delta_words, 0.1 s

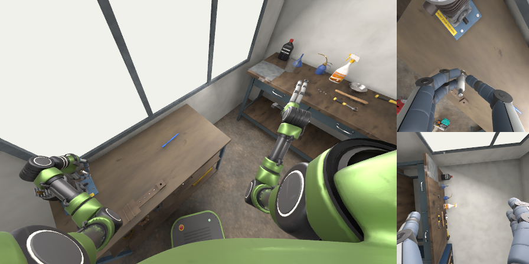R 488 493 563, 46 0 89, 0 -100 0, 126, tips 0 -87 139, 12 86 140, -12 85 140. L -611 752 253, 2 100 -5, 6 5 100, 10, tips 0 14 144, 12 -13 146, -12 -13 146. Base. Camera 1029, 0 82 57, 100 0 0

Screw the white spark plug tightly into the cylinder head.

R right 0 tipaway 0 close 1t500500500i500501499m500500499 L left 61 up 30 near 8 ccw 13 close 10t500483493i500513495m500516493 B500500500
